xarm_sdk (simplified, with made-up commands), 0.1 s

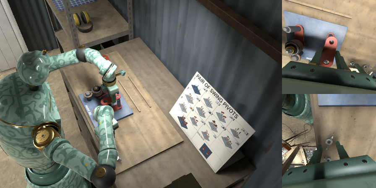R 360 -242 70, 0 0 -100, 96 26 0, 44. L 461 -55 142, 0 0 -100, 4 -100 0, 41. Base. Camera 206 -960 1233, 28 59 -75, 90 -44 -1
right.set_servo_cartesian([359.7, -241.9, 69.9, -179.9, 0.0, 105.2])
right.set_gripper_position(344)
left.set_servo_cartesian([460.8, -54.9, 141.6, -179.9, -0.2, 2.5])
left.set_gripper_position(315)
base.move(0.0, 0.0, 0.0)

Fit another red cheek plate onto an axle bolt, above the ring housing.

right.set_servo_cartesian([359.9, -242.1, 69.6, -179.9, 0.0, 105.2])
left.set_servo_cartesian([461.8, -54.2, 138.0, -179.9, -0.1, 2.6])
left.set_gripper_position(239)
base.move(-0.1, 0.0, 0.0)
